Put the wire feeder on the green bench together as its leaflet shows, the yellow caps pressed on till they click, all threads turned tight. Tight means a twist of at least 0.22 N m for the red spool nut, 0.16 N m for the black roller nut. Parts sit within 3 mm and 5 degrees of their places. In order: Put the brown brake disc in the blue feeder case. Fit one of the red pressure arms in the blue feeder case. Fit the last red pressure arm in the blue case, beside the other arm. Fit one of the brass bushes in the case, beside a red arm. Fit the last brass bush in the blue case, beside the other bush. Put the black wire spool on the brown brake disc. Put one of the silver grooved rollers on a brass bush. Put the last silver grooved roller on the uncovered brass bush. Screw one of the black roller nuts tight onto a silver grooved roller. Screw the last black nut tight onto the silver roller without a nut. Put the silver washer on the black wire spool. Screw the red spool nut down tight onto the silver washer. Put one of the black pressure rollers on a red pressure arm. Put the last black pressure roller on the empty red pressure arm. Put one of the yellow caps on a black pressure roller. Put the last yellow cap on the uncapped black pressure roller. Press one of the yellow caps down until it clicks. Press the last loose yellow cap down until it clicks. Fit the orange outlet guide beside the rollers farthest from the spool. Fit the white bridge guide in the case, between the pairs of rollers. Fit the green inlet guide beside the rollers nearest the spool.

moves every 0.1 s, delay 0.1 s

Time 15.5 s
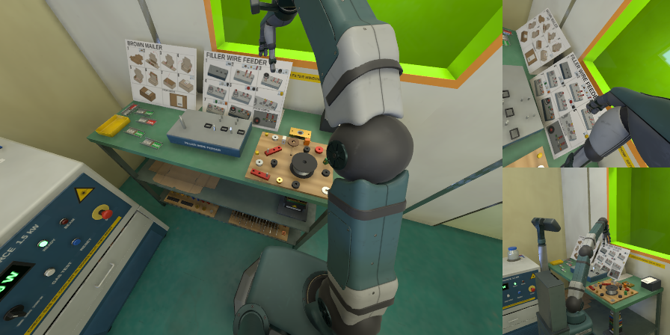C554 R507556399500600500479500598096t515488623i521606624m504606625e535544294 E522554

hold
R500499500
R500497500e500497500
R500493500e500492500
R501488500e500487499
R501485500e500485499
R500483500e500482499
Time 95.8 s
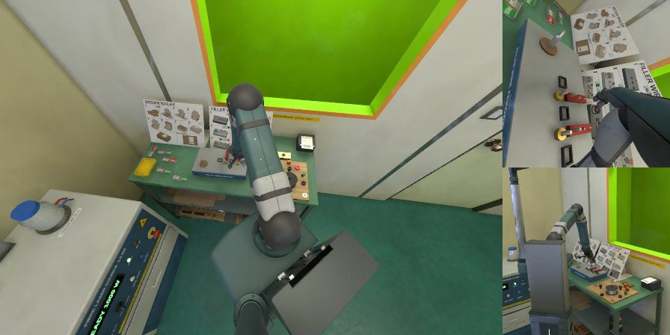C556 R473705412521596516440500580096t514465608i520628609m504628610e490570355 E465556

R502500499500501500500t501503503i500494505m500495505
R514502493500505502500t500512510i500488510m500488510
R528504486501509504500t500511509i500488510m500488510
R542506479502514505500t500510507i500495504m500495504
R550507475502517506500i500497502m500497501
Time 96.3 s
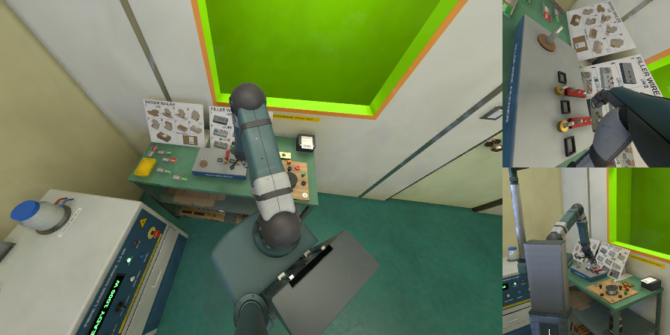C556 R478706409520597515445498584096t515473614i521620616m504620617e493570356 E465556

R555508473503519507500i500494503m500496501
R556508473503520507500t500494496i500497502m500497502
R557508473503521507500t500498499
R557508472503521506500t500502501
R558508472504522506500t500513505i500492503m500497500
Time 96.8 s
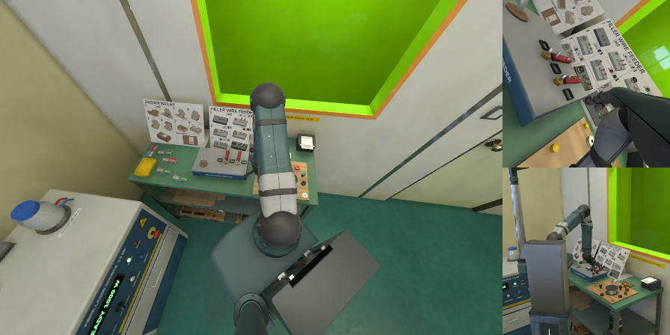C556 R504710395512598515477489597096t515474615i521615619m504616620e508572360 E465556

R557509472504523506500t500501500i501500500m500499500
R557509472505524506500t500501500i501500500
R556508472505524505500t500496498i500504498m500501500
R549507475505521504500
R539506480504517503500t501499500
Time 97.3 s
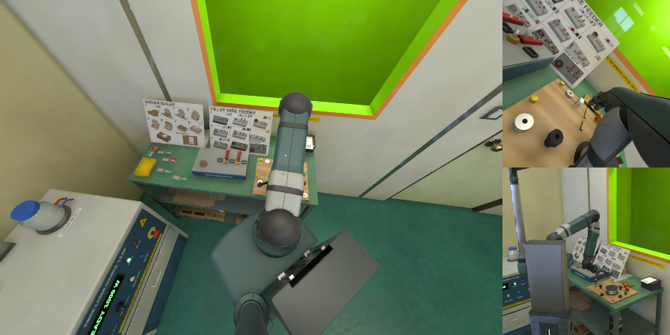C556 R534714380507598519522480595096t515479618i522614619m504615620e535583362 E465556

R524504488502510502500t502499500
hold
Rt499500500
hold
hold
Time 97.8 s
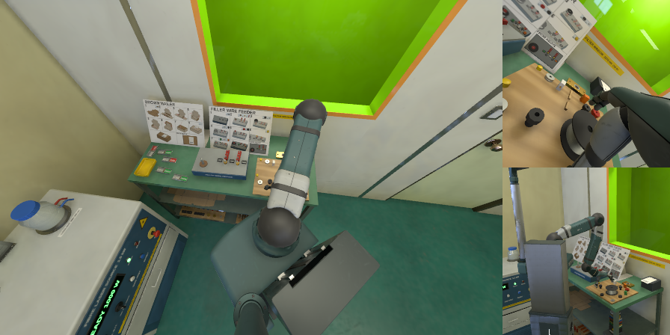C556 R542715376507598521534478591096t516479618i521615619m504615620e540586361 E465556

hold
R510500508500502500500
R520501516500504500500
R527503521500505500500
R526506521500504499500
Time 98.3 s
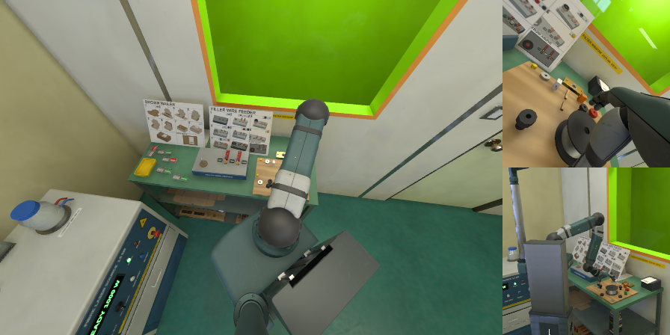C556 R547716380508598520537478590096t515479618i521615619m504615620e543584360 E465556

R519513515500503499500
R510521508
R504523502
R501521500
R500512499
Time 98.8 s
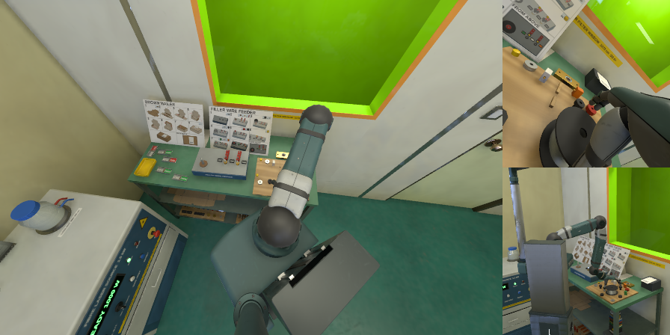C556 R554723385509598520540478589096t515479618i521615619m504615620e546591360 E465556

hold
R500500500
hold
Rt498497500i500492505m500490506
Rt499504503i500480506m500482504
Rt501513506i501479506m500480503
